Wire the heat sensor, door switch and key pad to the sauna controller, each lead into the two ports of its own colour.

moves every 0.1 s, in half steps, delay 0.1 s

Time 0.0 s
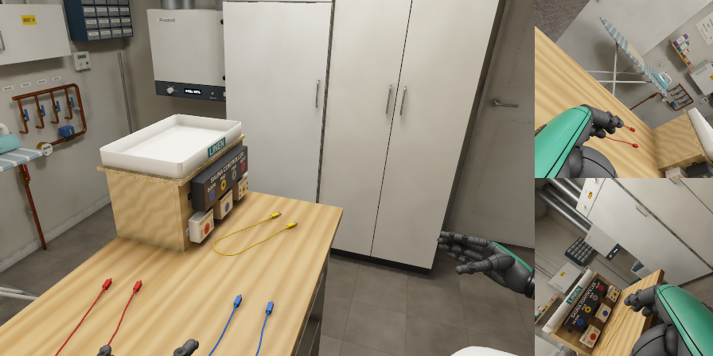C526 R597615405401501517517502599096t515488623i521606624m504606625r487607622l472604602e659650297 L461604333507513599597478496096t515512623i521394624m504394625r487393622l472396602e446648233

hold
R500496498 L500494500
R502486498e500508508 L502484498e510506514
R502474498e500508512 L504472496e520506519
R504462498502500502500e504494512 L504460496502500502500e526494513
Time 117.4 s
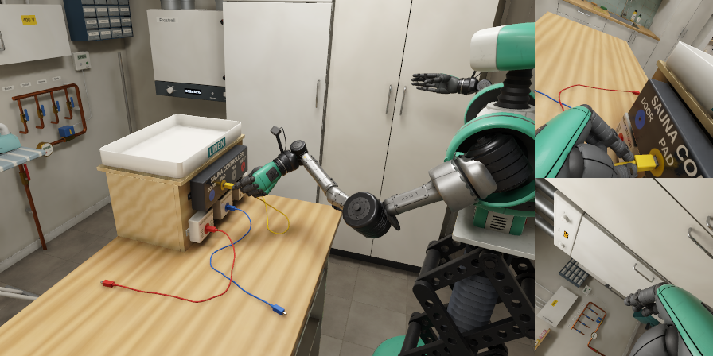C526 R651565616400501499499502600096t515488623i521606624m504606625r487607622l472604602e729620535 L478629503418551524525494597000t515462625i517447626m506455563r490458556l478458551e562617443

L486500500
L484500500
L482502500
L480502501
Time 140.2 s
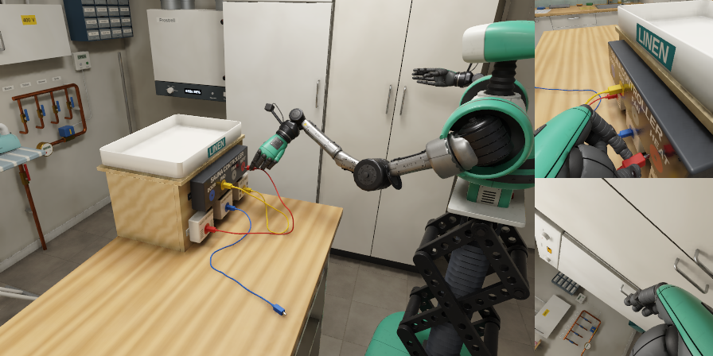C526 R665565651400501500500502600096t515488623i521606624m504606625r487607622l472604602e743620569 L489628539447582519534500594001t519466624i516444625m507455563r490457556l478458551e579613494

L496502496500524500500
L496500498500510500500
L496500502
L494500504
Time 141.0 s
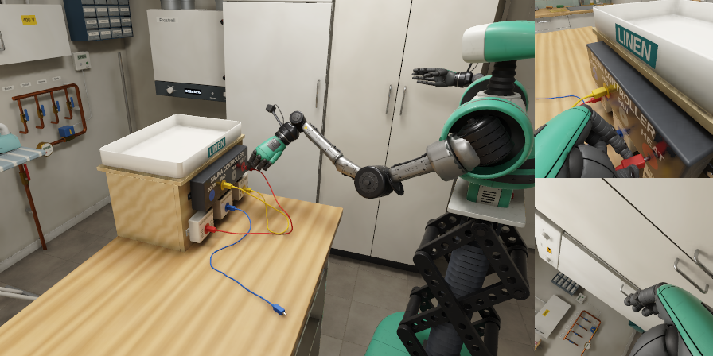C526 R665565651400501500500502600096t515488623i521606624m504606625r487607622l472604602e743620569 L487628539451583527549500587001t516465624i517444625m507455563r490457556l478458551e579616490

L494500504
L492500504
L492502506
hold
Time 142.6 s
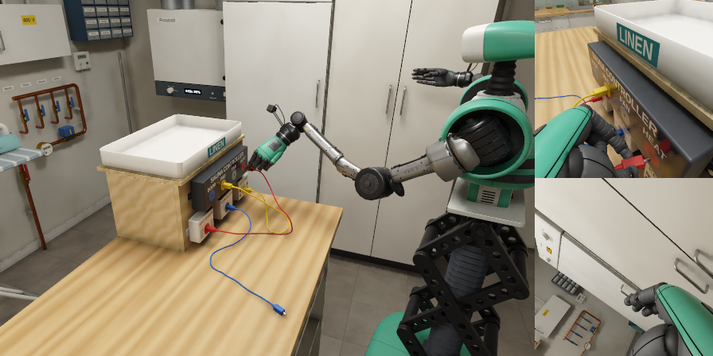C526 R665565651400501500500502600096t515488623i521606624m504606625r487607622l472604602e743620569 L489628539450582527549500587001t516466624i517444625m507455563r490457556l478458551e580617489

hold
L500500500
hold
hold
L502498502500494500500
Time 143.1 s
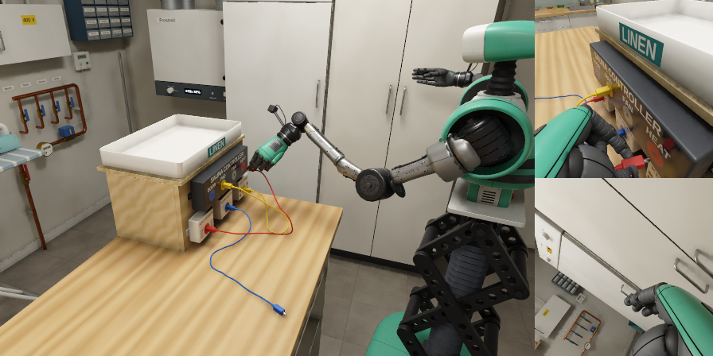C526 R665565651400501500500502600096t515488623i521606624m504606625r487607622l472604602e743620569 L489628538451582527549500587001t516466624i517444625m507455563r490457556l478458551e580618489

L502496504500486500500
L500496506500484500500
L500496506500484500500
L500496504500484500500
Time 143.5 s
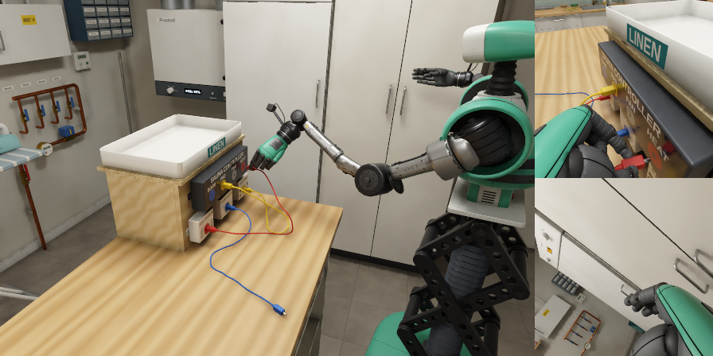C526 R665565651400501500500502600096t515488623i521606624m504606625r487607622l472604602e743620569 L489628539448582522539500592001t516466624i517444625m507455563r490457556l478458551e580614493

L500496504500486500500
L500498502
hold
hold
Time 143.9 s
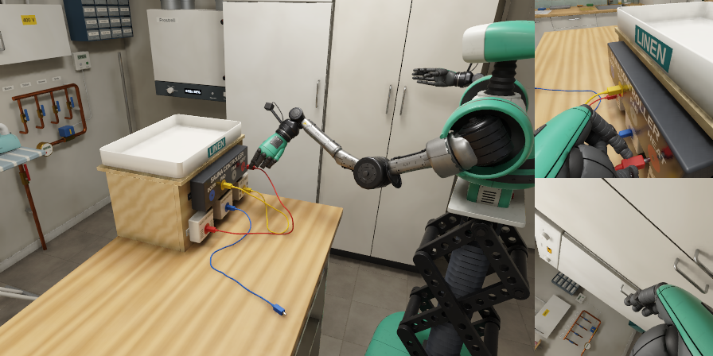C526 R665565651400501500500502600096t515488623i521606624m504606625r487607622l472604602e743620569 L489627540446582518533501594001t516466624i517444625m507455563r490457556l478458551e579611495

L500498500
L498496498
L496498500
L494500502
L494500504
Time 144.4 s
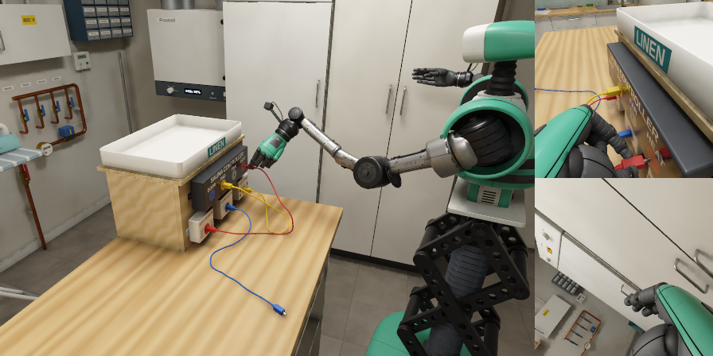C526 R665565651400501500500502600096t515488623i521606624m504606625r487607622l472604602e743620569 L488627540447582519533501594001t516466624i517444625m507455563r490457556l478458551e579611496

L496498502
L496498502
L494500502
L494500502
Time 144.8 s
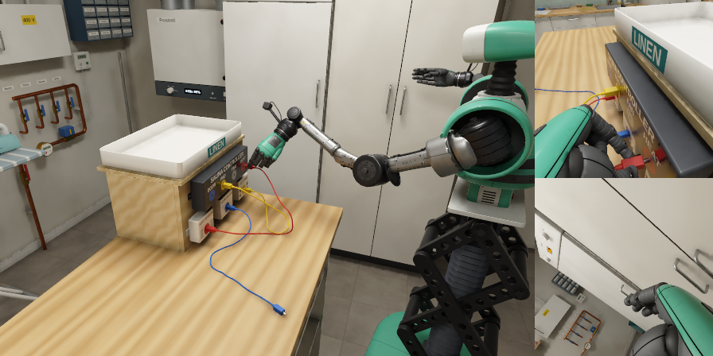C526 R665565651400501500500502600096t515488623i521606624m504606625r487607622l472604602e743620569 L487627540447583518533501594001t515465624i517444625m507455563r490457556l478458551e579610496

L494500504
L492500504
L492500504
Lt507474489
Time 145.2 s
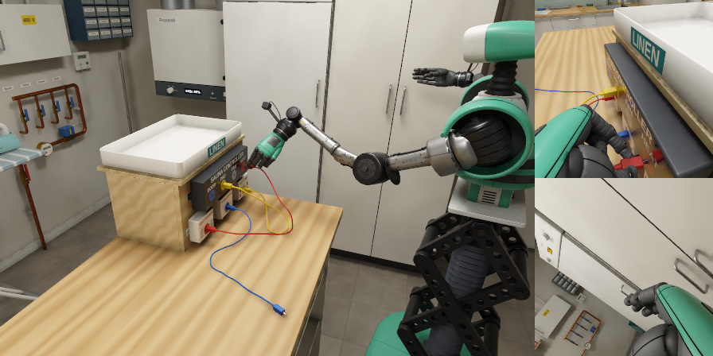C526 R665565651400501500500502600096t515488623i521606624m504606625r487607622l472604602e743620569 L487627540447583518533501594001t515465624i517444625m507455563r490457556l478458551e578609497

hold
L496502504500500500500
hold
hold
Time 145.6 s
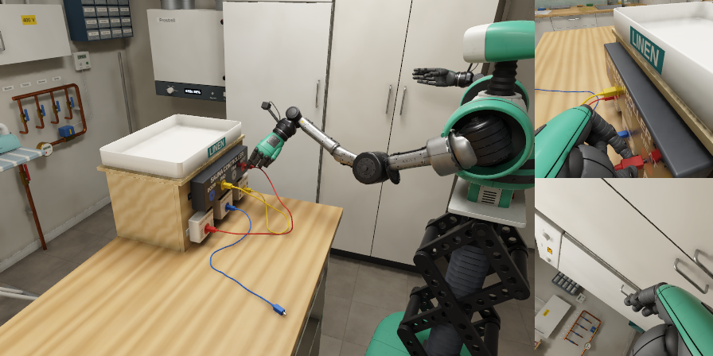C526 R665565651400501500500502600096t515488623i521606624m504606625r487607622l472604602e743620569 L487627540447583518533501594001t515465624i516444625m507455563r490457556l478458551e578608497

hold
L492500506e492490498
L490502508e490486498
L488502508e490484500
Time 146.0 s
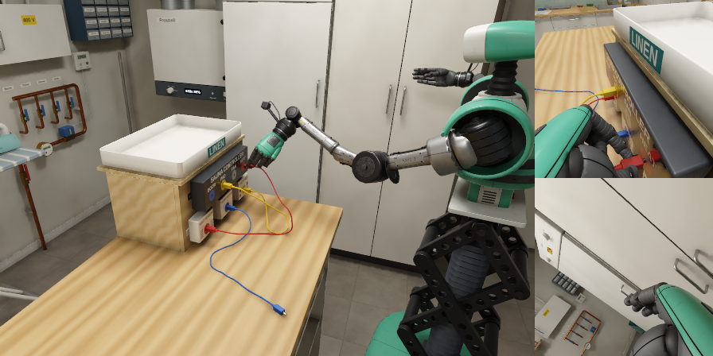C526 R665565651400501500500502600096t515488623i521606624m504606625r487607622l472604602e743620569 L486627541447583518533501594001t515465624i516444625m507455563r490457556l478458551e577607497

L488504510e492486500
L488504508
hold
hold
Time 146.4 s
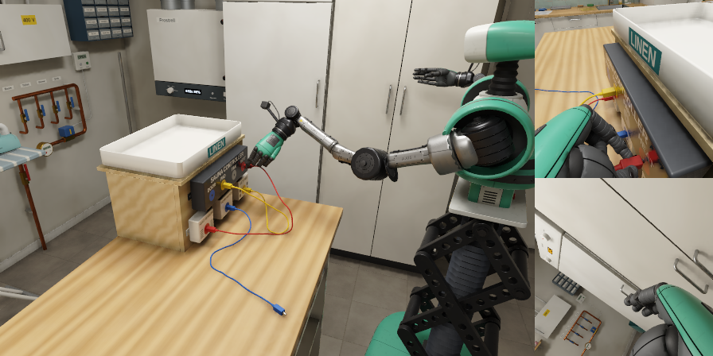C526 R665565651400501500500502600096t515488623i521606624m504606625r487607622l472604602e743620569 L486626541447583518533501595001t515465624i516444625m507455563r490457556l478458551e576605496

hold
L486506508
L484508510
hold
Lt504475489
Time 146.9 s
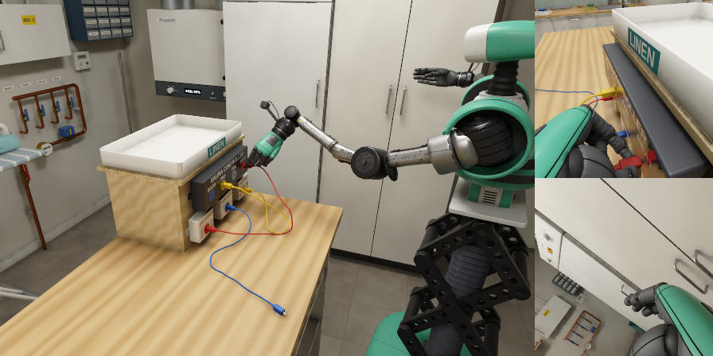C526 R666565651400501500500502600096t515488623i521606624m504606625r487607622l472604602e743620569 L486626541447583518533501595001t514465623i516443625m507455563r490457556l478458551e576605497

hold
hold
hold
hold
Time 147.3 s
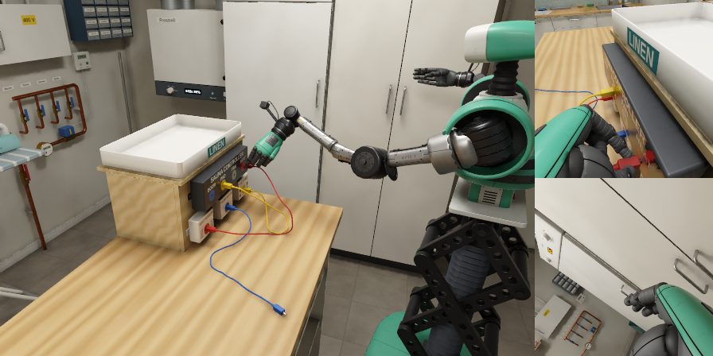C526 R665565651400501500500502600096t515488623i521606624m504606625r487607622l472604602e743620569 L485627541447583518533501595000t512464623i516443625m507455563r490457556l478458551e576605497

L496504504t505482494i504522491
L502500500t502494498i501508497
Lt499500500i500499500
L502502500500498500500t499501500i500499500
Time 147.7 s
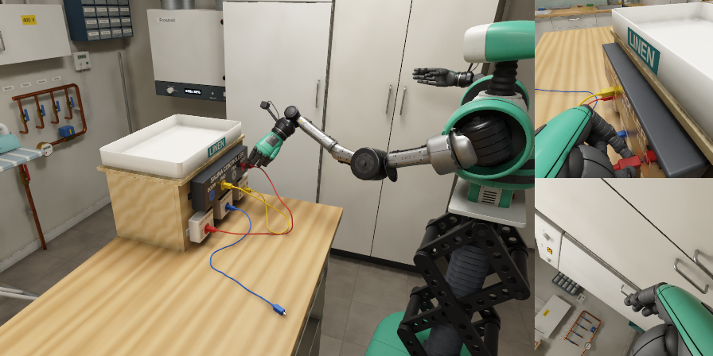C526 R665565651400501500500502600096t515488623i521606624m504606625r487607622l472604602e743620569 L486627541447583518533500594001t513465623i516442626m507455563r490457556l478458551e576606496

L510506498500492500500t500502500i500499500
L518510496500484500500t500502500i500499500e502496506
L522512495500488500500t501505500i500495500m500500502r500501501l500501501e498504494
L520512493t502505500i499494499m500499504r500502504
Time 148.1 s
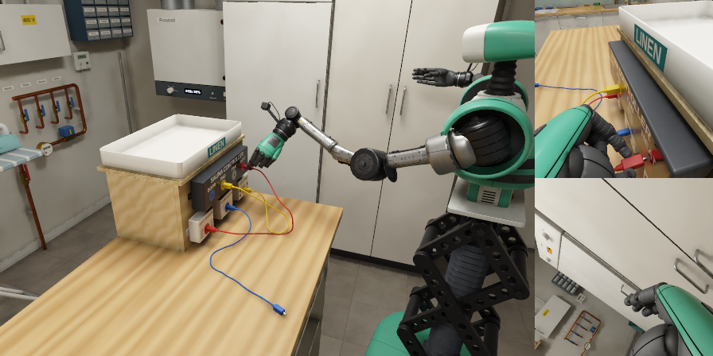C526 R665565651400501500500502600096t515488623i521606624m504606625r487607622l472604602e743620569 L488628541446583515527500596005t512467623i516440626m507455563r490457556l478458551e577606497

L514510494t502503501m500501506r500501504l501502505
L506504498t502501501i499498500m500503506r500501507l501501504
Lm499502506l501501506
Li500501500m499500505r500501505
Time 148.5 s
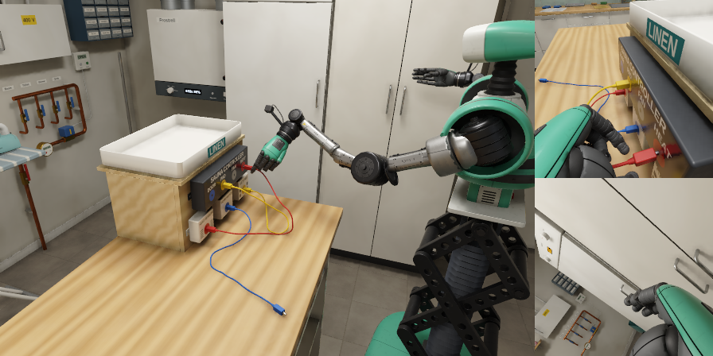C526 R665565651400501500500502600096t515488623i521606624m504606625r487607622l472604602e743620569 L491630540445583514525500597011t514471624i515434625m507457570r490459562l479460555e577608495

Lt501497500i500503500m500499504l500501504
L500500502t501495500i501506500
L502500504m500500501
L502498504t501496500i501506500
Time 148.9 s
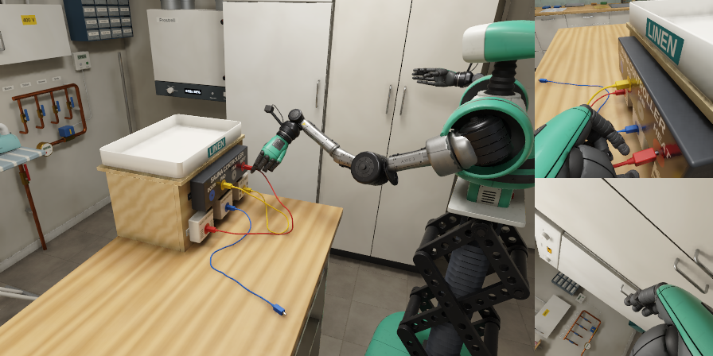C526 R665565651400501500500502600096t515488623i521606624m504606625r487607622l472604602e743620569 L491630540445583514525500597006t515468624i515438626m507456574r490460566l478461559e577608495

Lt500496500i500506500
Lt500496500i500506500
Lt500496500i500501499
Lt500496500
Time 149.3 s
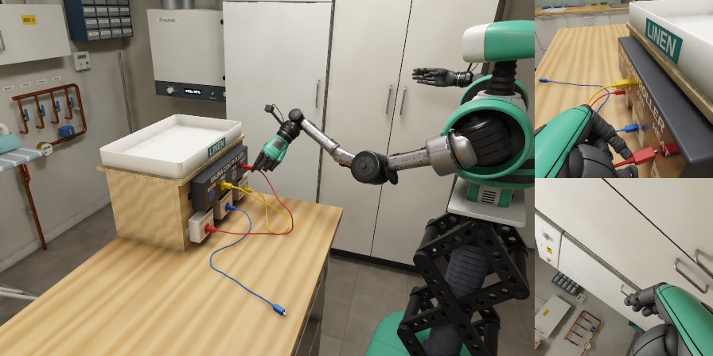C526 R665565651400501500500502600096t515488623i521606624m504606625r487607622l472604602e743620569 L491630540445583514525500597000t515464624i516443626m506457574r490460566l478461560e577608495

Lt500496500
L496498500t500497499i501506499
L494496498t501493497i502512497m500500497r500500498l501499498
L492496500t501493497r500500497
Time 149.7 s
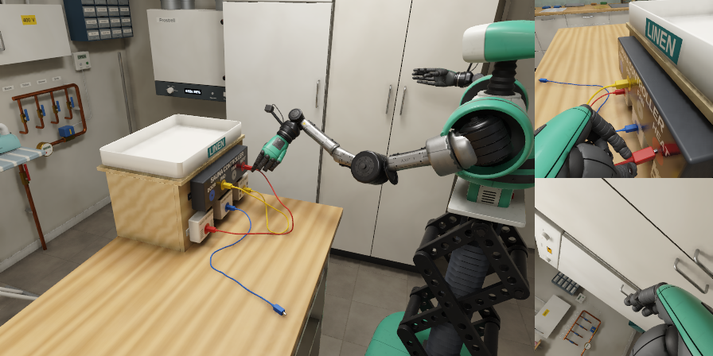C526 R665565651400501500500502600096t515488623i521606624m504606625r487607622l472604602e743620569 L491629540445583514525500597000t514461624i516443626m506457574r490460566l478461560e577608495

L490498504t502490496i502513496m500500497l501499497
L488500506t502488496i502514495m500500497r500500497
L488500508t503486495i503516494m500500497r500500497l500500498
L488500508t503485494i503518492m500500497l500500498
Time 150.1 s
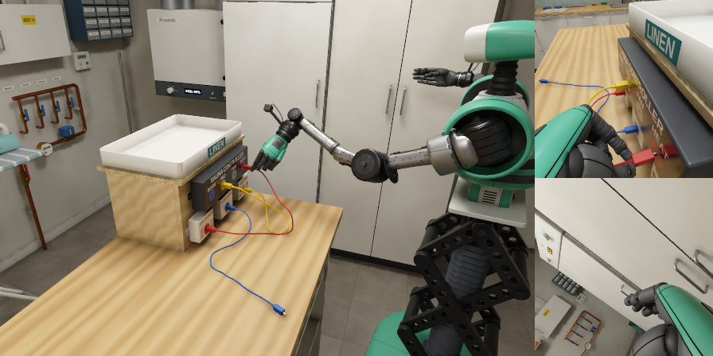C526 R665565651400501500500502600096t515488623i521606624m504606625r487607622l472604602e743620569 L490629540446583513525501597000t513461624i516444626m506456570r490460562l479460556e577606496

Lt504483493i504520491m500500497r500500497l500500498
Lt503482493i504521491m500500497l500499498
Lm500500497r500499497l500499498
L488500506m500500497l500499498
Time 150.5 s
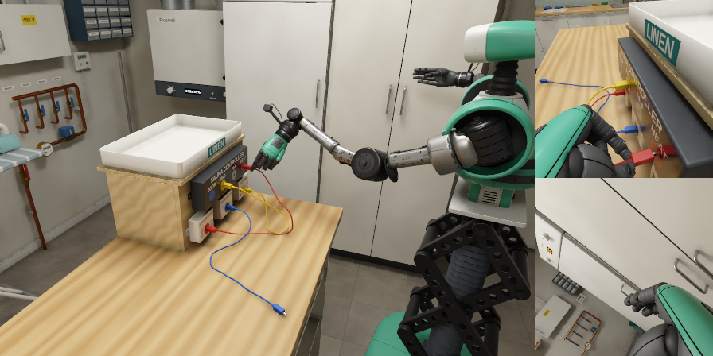C526 R665565651400501500500502600096t515488623i521606624m504606625r487607622l472604602e743620569 L490629540446583513525501597000t514460623i516444626m506456567r491460559l479460554e577606496

L486500506
L486498506m500499498r499499498l500499498
L486500508
L486502510
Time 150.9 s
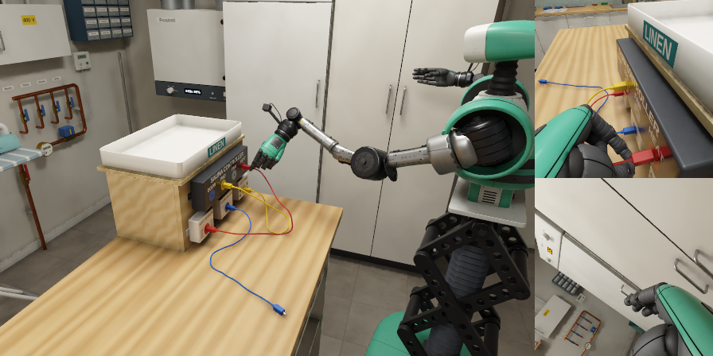C526 R665565651400501500500502600096t515488623i521606624m504606625r487607622l472604602e743620569 L489629540446583513525501597000t513459623i516444626m506456564r490459557l479459552e576605497

L484502512m500500499r500498499
L482502512
hold
hold
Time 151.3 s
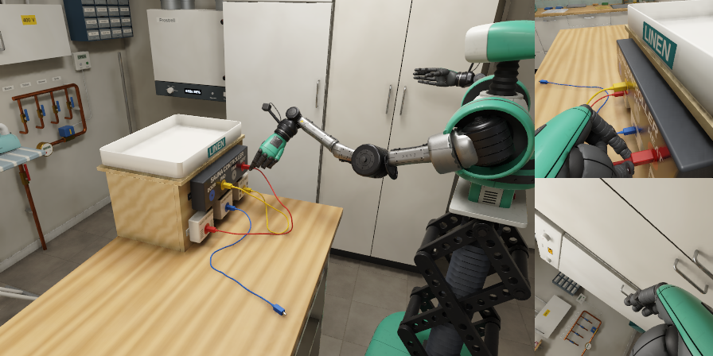C526 R666565651400501500500502600096t515488623i521606624m504606625r487607622l472604602e743620569 L489628541446583513524501597000t513459623i516443626m506455563r490457556l478458551e576604498

hold
L492502506
L502500500
L506500498
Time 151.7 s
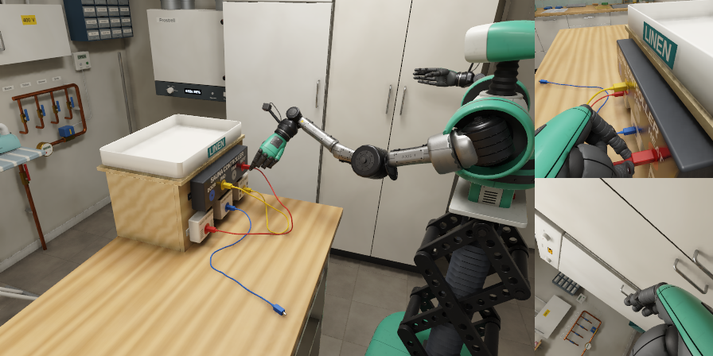C526 R665565651400501500500502600096t515488623i521606624m504606625r487607622l472604602e743620569 L489628541445583513525500597000t513459623i516443626m506455563r490457556l478458551e576604497

L510500498
L510498498500500500500
hold
hold
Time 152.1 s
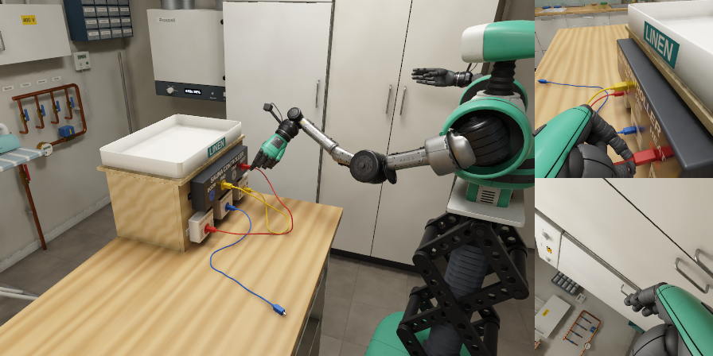C526 R664565652400501500500502600096t515488623i521606624m504606625r487607622l472604602e743620569 L490628540445582514525500597000t514459623i516444626m506455563r490457556l478458551e577607496

L502498500t502486494i503518492m500500501r500500501
L500498502t501499498i501505497m500502503r500500503l500501501
Lt501513501i499490500m500500506r500502508l500501504
L504496500t501517501i499485500m500501507r500502506l501502505
L514484496500502500500t500517501i498483500l500501504
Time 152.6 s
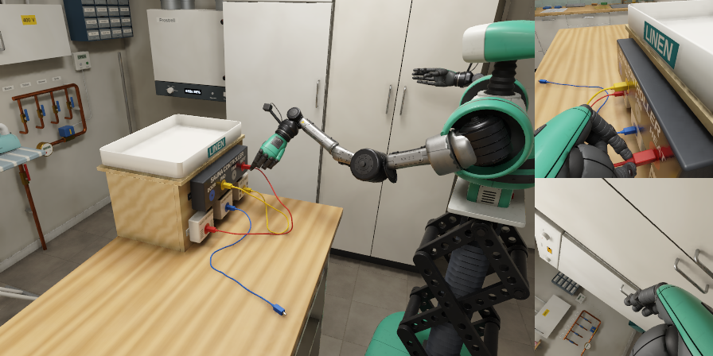C526 R665565651400501500500502600096t515488623i521606624m504606625r487607622l472604602e743620569 L490628540445583514525500597002t515465623i516441625m506456567r490458561l478459553e577607496

L524472491500506500500t500509500i499491500m500500502r500500502
L532466483500522500500t500503500m500500502r500500502l500500502
L535466477500540500500i500501500m500500502
L531474473500548500500r500500502e500554418
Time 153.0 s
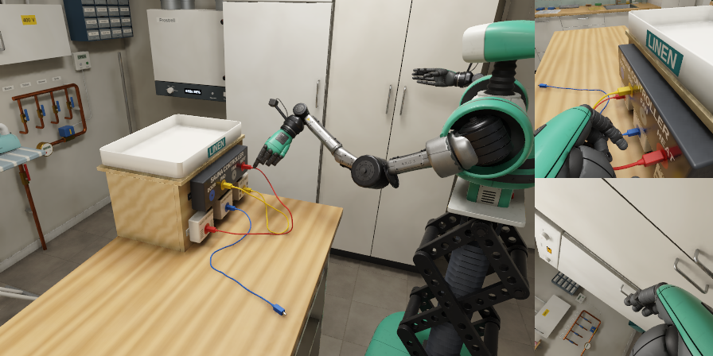C526 R665565652400501500500502600096t515488623i521606624m504606625r487607622l472604602e743620569 L495622539447583520536500593020t515478624i515428625m506456571r490459564l478460557e577615487

L527482471502550502500m500500502l500500502e500544416
L523490469502550502500m500500502r500501501e506540414
L521494467500550500500r500501501e510534416
L519498464500550500500l501501501e512528416
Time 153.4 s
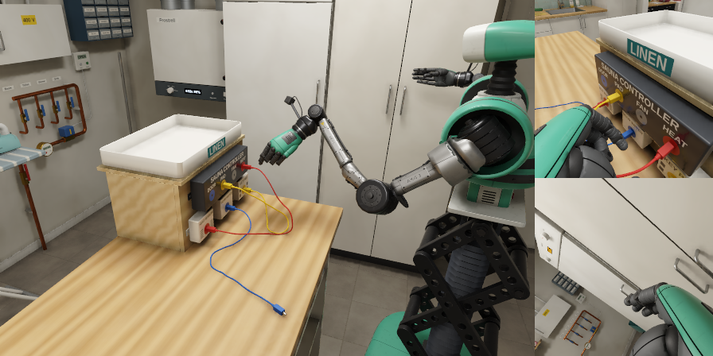C526 R665565651400501500500502600096t515488623i521606624m504606625r487607622l472604602e743620569 L501619534456582537564500577020t515478624i515429625m507457573r490459565l478460559e578622473

L519500462502550500500e514524414
L517504462502550500500e516518414
L515506462502550500500
L513508462502550500500
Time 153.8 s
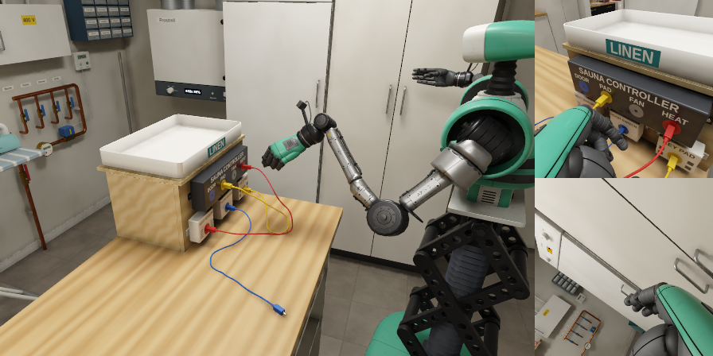C526 R665565651400501500500502600096t515488623i521606624m504606625r487607622l472604602e743620569 L506619526475582552590500544020t515478624i515429625m507457574r490460566l479461560e582628451

L513508462500550500500
L513508464500550500500
L511510464502550500500
L511512464502550500500
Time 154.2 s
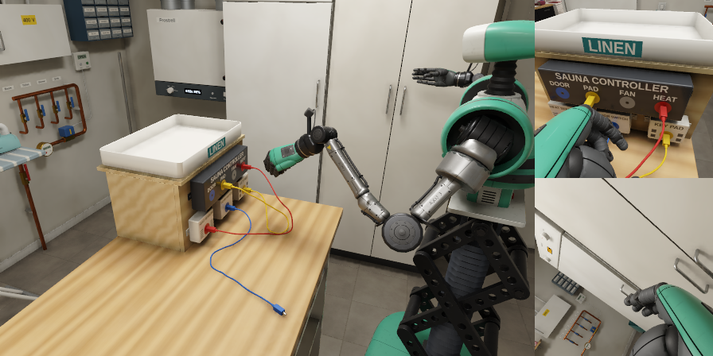C526 R665565651400501500500502600096t515488623i521606624m504606625r487607622l472604602e743620569 L510621518495581558600500508020t515478624i515429625m507457574r490460566l479461560e586627436

L511510464502550500500
L511510464502550500500
L511510466502550500500
L511512468502550498500
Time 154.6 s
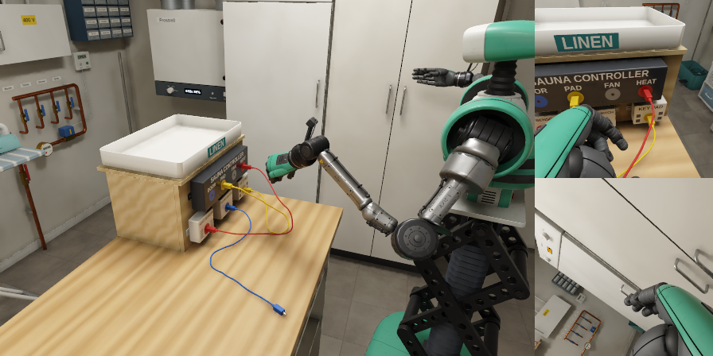C526 R665565651400501500500502600096t515488623i521606624m504606625r487607622l472604602e743620569 L513623511514581557597500476020t515478624i515429625m507457574r490460566l479461560e587625429

L511510468500550498500
L511510466500550500500
L511510466502550500500
L513512468502550500500
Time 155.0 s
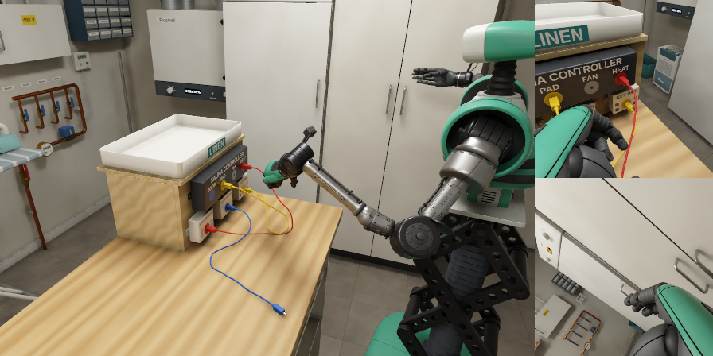C526 R665565651400501500500502600096t515488623i521606624m504606625r487607622l472604602e743620569 L516626503537580547579500438020t515478624i515429625m507457574r490460566l479461560e584621427

L513512470500550500500
L511512468500550500500
L511512468500550498500
L513512470500552498500
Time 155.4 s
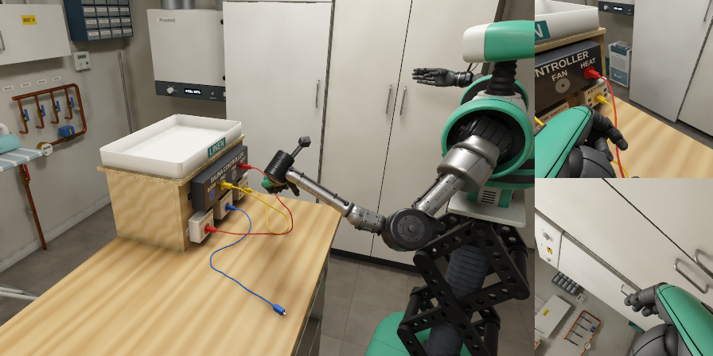C526 R665565651400501500500502600096t515488623i521606624m504606625r487607622l472604602e743620569 L519628496550580534555501416020t515478624i515429625m507457574r490460566l479461560e580617429

L513512470500552500500
L513512470500550500500e468466517
L515512470498550500500e468458511
L513512470498550500500e470456511
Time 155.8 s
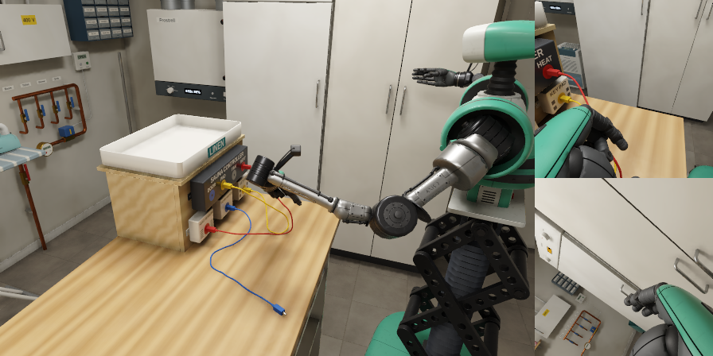C526 R665565651400501500500502600096t515488623i521606624m504606625r487607622l472604602e743620569 L523631489560579513520501402020t515478624i515429625m507457574r490460566l479461560e573612434

L513512470500548500500e472458515
L515512472500546500500e476458509
L515510474498546500500e476444503
L513512474498544498500e476438503
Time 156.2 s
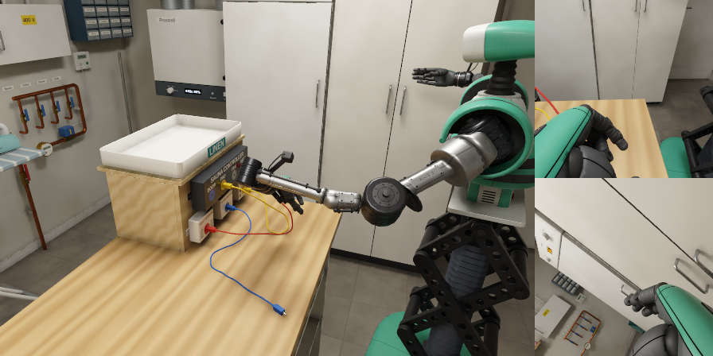C526 R665565651400501500500502600096t515488623i521606624m504606625r487607622l472604602e743620569 L526634482561579490484501401020t515478624i515429625m507457574r490460566l479461560e567602436

L513510472498542498500e478438505
L515512472498542500500e482442508
L515512472498542500500e484444512
L517514470498542498500e488450514
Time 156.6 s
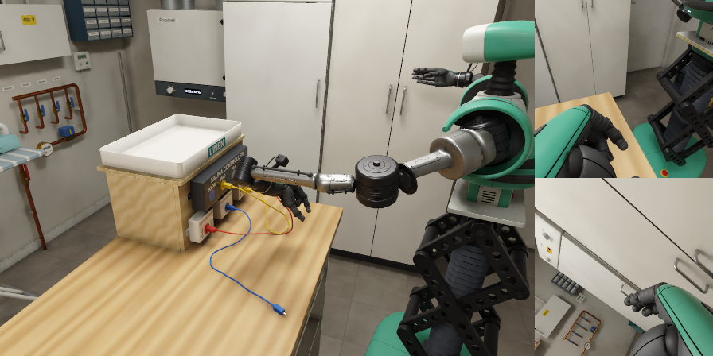C526 R665565651400501500500502600096t515488623i521606624m504606625r487607622l472604602e743620569 L528636476555578471453500412020t515478624i515429625m507457574r490460566l479461560e562589437

L519516464498538498500e494462504
L519516458498532500500e500474490
L517514460498520500500e505488480
L515512468
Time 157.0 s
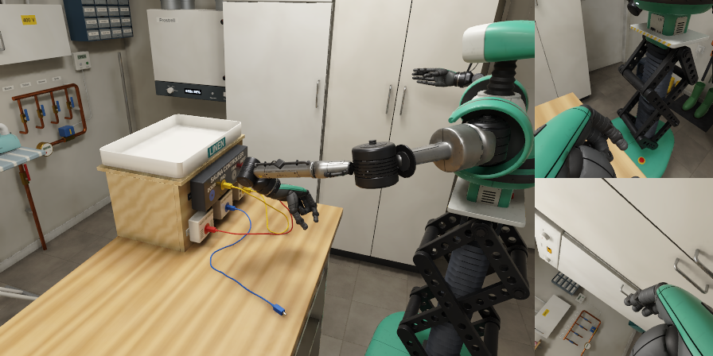C526 R665565651400501500500502600096t515488623i521606624m504606625r487607622l472604602e743620569 L532639468545578456431500428020t515478624i515429625m507457574r490460566l479461560e561581437

L508508482
L502502494500500500500
hold
hold
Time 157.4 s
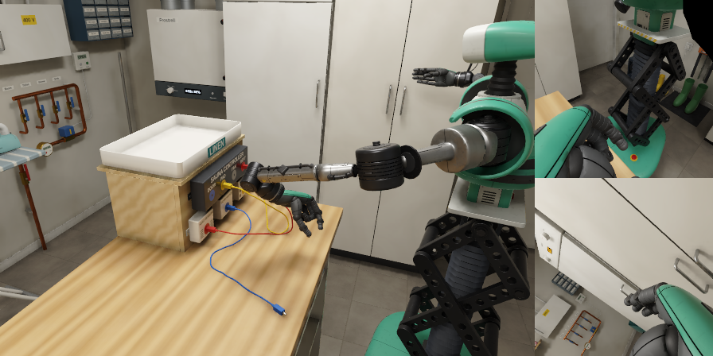C526 R665565651400501500500502600096t515488623i521606624m504606625r487607622l472604602e743620569 L534640463543578455428500431020t515478624i515429625m507457574r490460566l479461560e562580434

B500501500
B502507500
B504518500
B507531499
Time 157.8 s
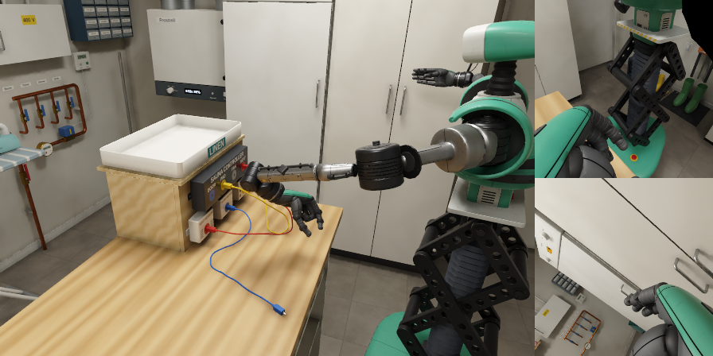C526 R664566651400501500500502600096t515488623i521606624m504606625r487607622l472604602e740620567 L533640463543578454428499431020t515478624i515429625m507457574r490460566l479461560e559580432

B509542499
B512551499
B513557499
B513559498
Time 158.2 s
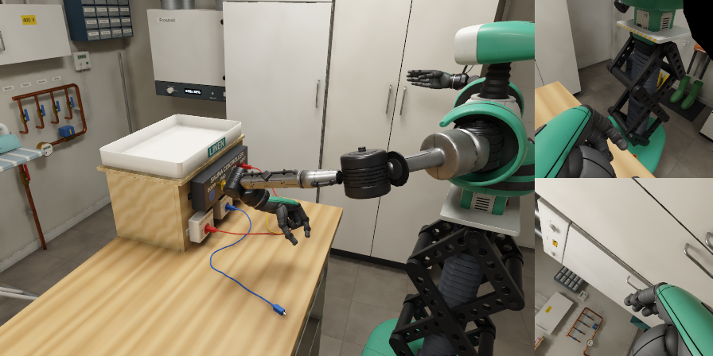C526 R653565638400501500500502600096t515488623i521606624m504606625r487607622l472604602e730620556 L521640451543578454428499431020t515478624i515429625m507457574r490460566l479461560e549580421

B513557498
B512553499
B511546499
B508537499
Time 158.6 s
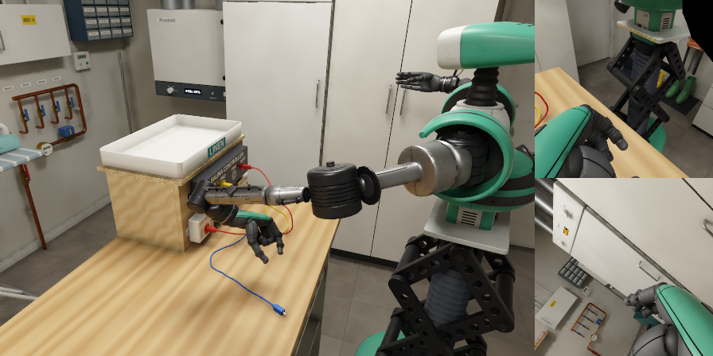C526 R633565618400501500500502600096t515488623i521606624m504606625r487607622l472604602e709620534 L501641431543578454428500431020t515478624i515429625m507457574r490460566l479461560e527580400

B506525499
B503513500
hold
hold
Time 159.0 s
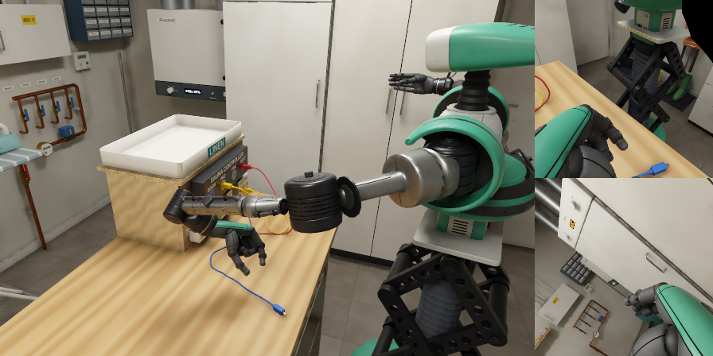C526 R626565610400502501501502600096t515488623i521606624m504606625r487607622l472604602e704620529 L493641424543578454427500431020t515478624i515429625m507457574r490460566l479461560e522580395

L504496504
hold
hold
hold
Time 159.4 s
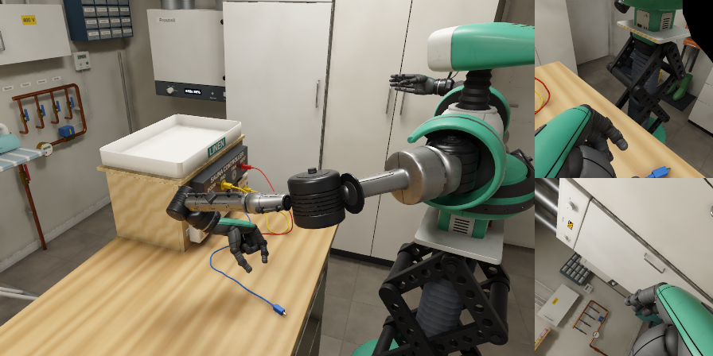C526 R628565612400501501501502600096t515488623i521606624m504606625r487607622l472604602e705620529 L495640425543578454427499431020t515478624i515429625m507457574r490460566l479461560e522580396

hold
hold
hold
L502516494
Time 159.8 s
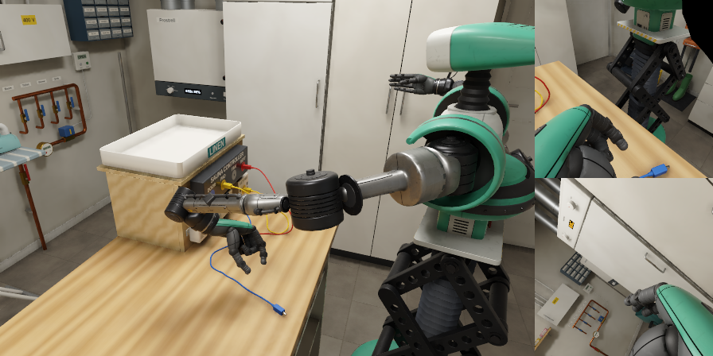C526 R627565612400501501501502600096t515488623i521606624m504606625r487607622l472604602e704620529 L494640425543578454427500431020t515478624i515429625m507457574r490460566l479461560e522580395

L502534490
L502538488
L502530492
L502514496500498500500
